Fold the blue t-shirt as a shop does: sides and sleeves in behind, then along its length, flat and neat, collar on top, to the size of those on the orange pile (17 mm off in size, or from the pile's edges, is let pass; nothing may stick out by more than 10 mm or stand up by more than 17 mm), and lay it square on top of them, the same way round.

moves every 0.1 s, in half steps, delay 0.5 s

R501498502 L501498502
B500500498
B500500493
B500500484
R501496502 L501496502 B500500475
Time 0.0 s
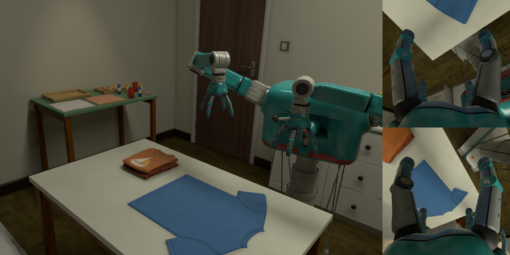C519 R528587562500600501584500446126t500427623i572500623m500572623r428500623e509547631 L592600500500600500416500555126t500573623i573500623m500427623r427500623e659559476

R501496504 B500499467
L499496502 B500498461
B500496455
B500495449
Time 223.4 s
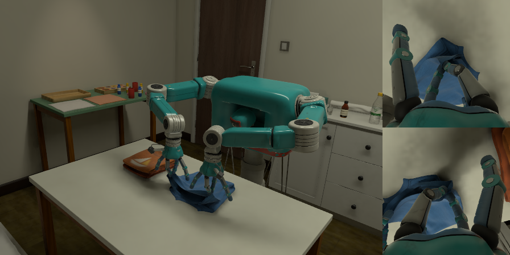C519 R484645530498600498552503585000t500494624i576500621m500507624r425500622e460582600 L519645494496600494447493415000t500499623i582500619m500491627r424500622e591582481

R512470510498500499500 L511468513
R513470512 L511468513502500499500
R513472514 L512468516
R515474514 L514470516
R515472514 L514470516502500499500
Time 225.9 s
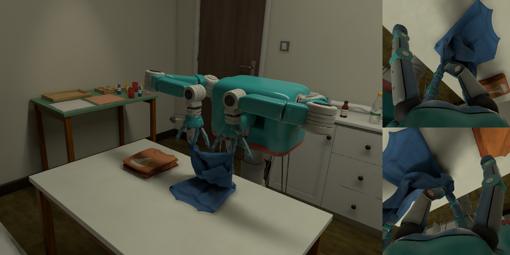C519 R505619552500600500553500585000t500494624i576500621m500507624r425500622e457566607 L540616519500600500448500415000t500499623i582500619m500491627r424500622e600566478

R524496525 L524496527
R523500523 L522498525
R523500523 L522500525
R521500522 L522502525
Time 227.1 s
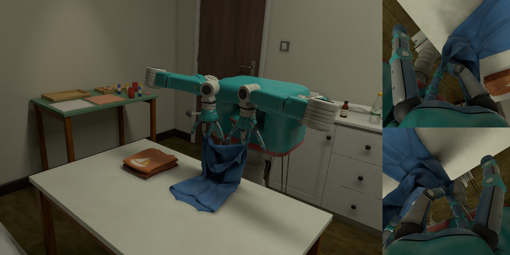C519 R520618568500600500553500585000t500494624i576500621m500507624r425500622e458562606 L556615537500600501448501415000t500499623i582500619m500491627r424500622e600564479

hold
hold
hold
hold
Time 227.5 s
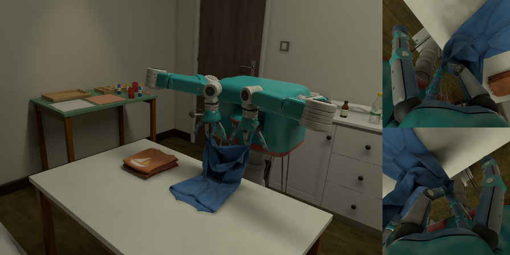C519 R523620571500600500552500585000t500494624i576500621m500507624r425500622e458563605 L559617540500600501448501415000t500499623i582500619m500491627r424500622e598564479

R505506505501500498500 L505508505
R509516507503498497500 L508518508502500499500
R510520507505498497500 L508520508505498497500
R510518507505498497500 L508520508505498497500
R510518507505498497500 L507520510505498497500
R508518508505498497500 L506520510503498497500
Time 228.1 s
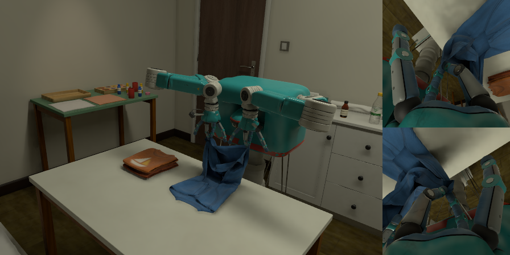C519 R523620571500600500553500585000t500494624i576500621m500507624r425500622e458563605 L559617540500600501448501415000t500499623i582500619m500491627r424500622e598564479

R508518508503498497500 L506522508503498497500
R510518507503498497500 L508520508505498497500
R510520507505498497500 L508520508
R509518507505498497500 L508520508504498499500
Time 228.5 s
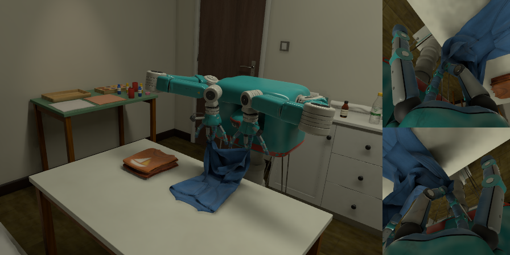C519 R525624572502600503551496586000t500494624i576500621m500507624r425500622e459566603 L560622542502600504448504414000t500499623i582500619m500491627r424500622e598568478

R505508505
hold
hold
hold
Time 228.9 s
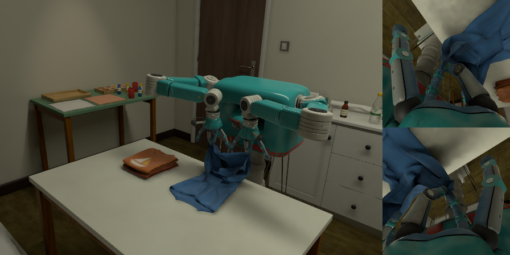C519 R527629574504600506550492586000t500494624i576500621m500507624r425500622e459570602 L561627544504600507450508414000t500499623i582500619m500491627r424500622e597572478

hold
hold
hold
hold
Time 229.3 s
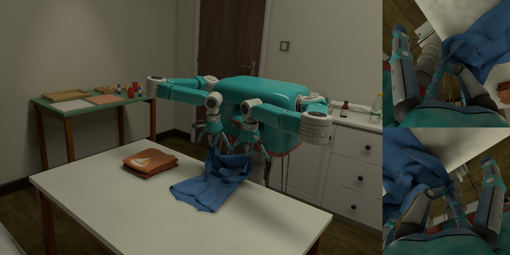C519 R528631575506599509549490587000t500494624i576500621m500508624r425500622e459572601 L562630545505600509451510414000t500499623i582500619m500491627r424500622e598575478

B494500500
B480500500
L505498505 B466500500
B457500500
R503498503 B456500500
B464500500
B478500500
hold
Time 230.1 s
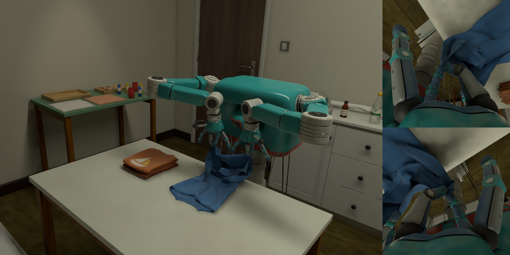C519 R530632577506599509549489586000t500494624i576500621m500508624r425500622e462572604 L564630547505599509451510414000t500499623i582500619m500491627r424500622e600574481

L497498497501500498500
hold
hold
hold
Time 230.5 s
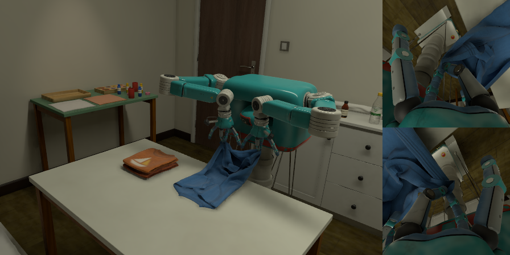C519 R543631591505600508549490587000t500494624i576500621m500508624r425500622e474572617 L577630561504600509451510414000t500499623i582500619m500491627r424500622e612575494

hold
B500500500
hold
hold
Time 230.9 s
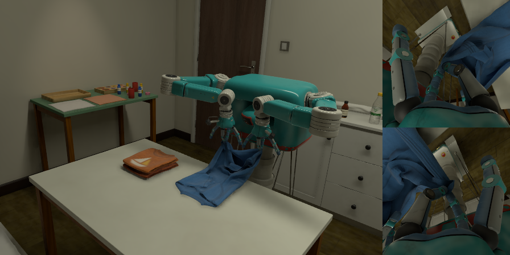C519 R544632592506599509549490587000t500494624i576500621m500508624r425500622e475572619 L578630562505599509451510414000t500499623i582500619m500491627r424500622e613575495

hold
R505508504 L505510505
R510518507500498500500 L509522513500498500500
R512522508 L510526515
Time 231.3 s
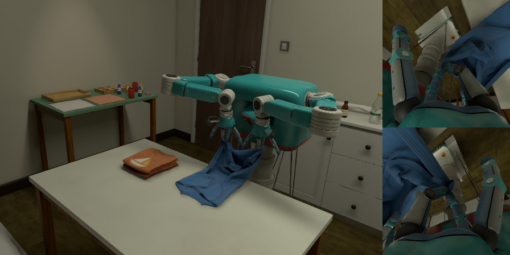C519 R544632592506599509549490587000t500494624i576500621m500508624r425500622e475572619 L578630562505599509451510414000t500499623i582500619m500491627r424500622e613575496

R510520507500498500500 L509524513500498500500
R510520507 L507524512
R509522507500498500500 L507524510500498500500
R509522507 L507524510
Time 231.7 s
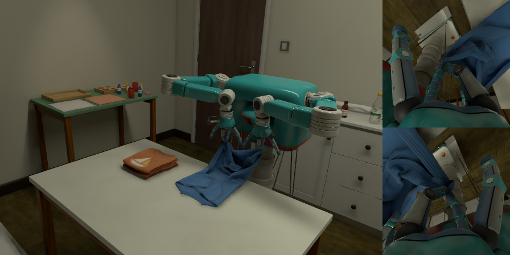C519 R544632592505599509549490587000t500494624i576500621m500508624r425500622e475573618 L579631562505599509451510414000t500499623i582500619m500491627r424500622e613575496

R509520505500498500500 L507522510
R508520502 L506522508500498500500
R506520502500498500500 L506522508
R506520500 L504522507
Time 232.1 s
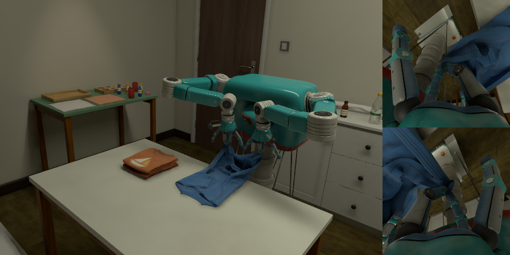C519 R547638594505599509548490587000t500494624i576500621m500508624r425500622e476577616 L580637565505599509452510413000t500499623i582500619m500491627r424500622e611580496

R506520500 L503522505500498500500
R504520499 L503520503
R505518497499498502500 L505520504
R507518498 L503520505
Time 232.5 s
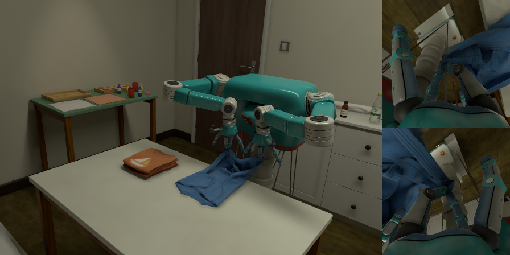C519 R548643594505599509547489588000t500494624i576500621m500508624r425500622e477580615 L582643567505599509453510412000t500499623i582500619m500491627r424500622e610584497

R506520500 L503520505
R504520499 L503520505
R504518499 L501520504500498500500
R504518499500498500500 L501520502
